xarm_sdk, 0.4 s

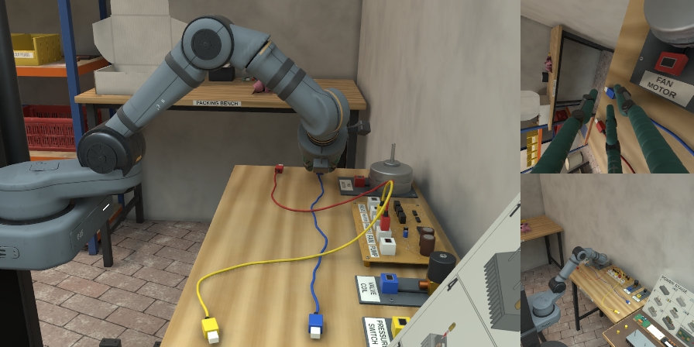R 620 284 34, 3 81 -59, 85 -33 -40, 39. Base. Camera 567 -848 406, -7 94 -34, 100 8 1
arm.set_servo_cartesian([620.1, 283.7, 34.0, -145.5, -44.5, 43.4])
arm.set_gripper_position(260)
base.move(0.0, 0.0, 0.0)

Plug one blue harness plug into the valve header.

arm.set_servo_cartesian([620.0, 301.8, 20.4, -145.9, -44.3, 43.9])
arm.set_gripper_position(207)
